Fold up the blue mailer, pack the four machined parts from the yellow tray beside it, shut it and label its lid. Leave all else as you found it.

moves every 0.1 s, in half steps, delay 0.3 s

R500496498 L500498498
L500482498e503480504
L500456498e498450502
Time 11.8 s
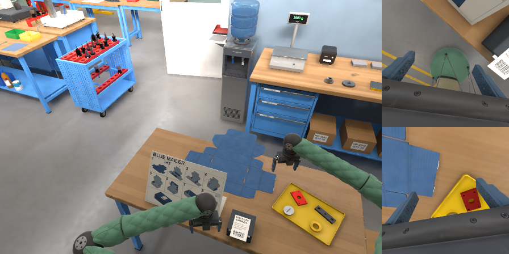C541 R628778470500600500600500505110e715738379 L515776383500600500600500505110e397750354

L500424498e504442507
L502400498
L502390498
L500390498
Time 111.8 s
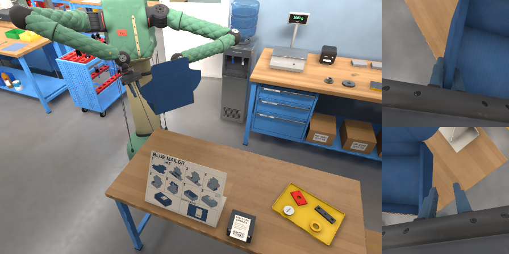C541 R427697546532587463425500434030e295589570 L495718575523586455411500455009e574668685

B502507497
B504511495
B505515494
B507519492
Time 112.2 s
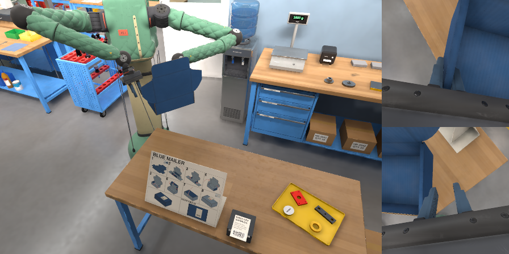C541 R427697546532587463424500435030e298589571 L496718575523586455411500455009e577668683

B508524490
B509528488
B511531486
B513535485
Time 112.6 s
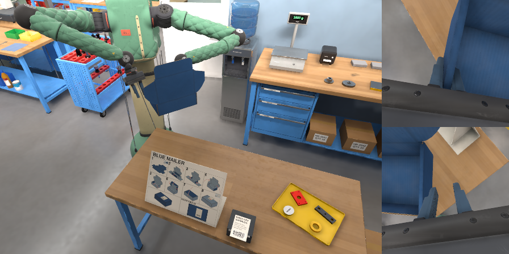C541 R432697544531587462423500436030e303590571 L501718571522586454410500457009e583668680

B513538484
B514542482
B516544482
B517547481
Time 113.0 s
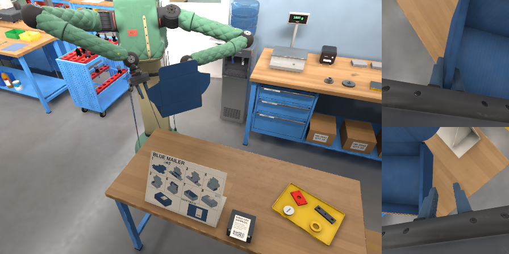C541 R439697540530587461420500439030e310589573 L509718565520586454408500461009e595668670

B517549480
B518551478
B519552478
B519555477
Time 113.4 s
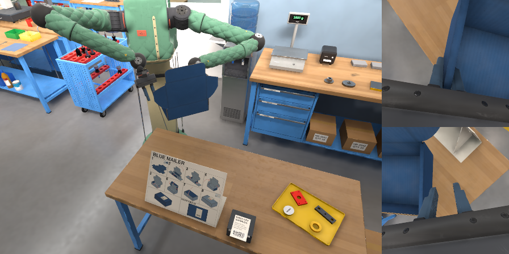C541 R449697534527587459417500444030e322589574 L520718555517586453406500466009e611668656

B519555477
B520556476
B520555477
B520555477
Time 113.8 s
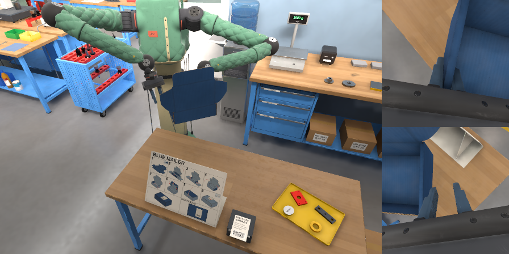C541 R459697527525587458414500449030e335589575 L532718543514586452404500472009e629668638

B519555477
B519554477
B519553477
B518551479
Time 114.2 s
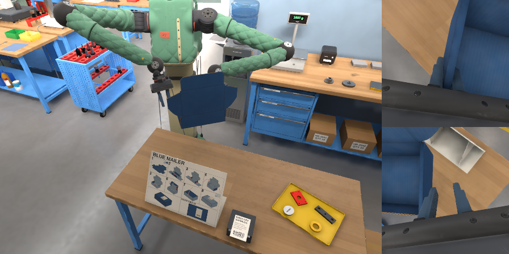C541 R470697518522587456410500455030e349589575 L544718530511586451402500479009e647668618

B518551479
B517548480
B516546481
B515542482
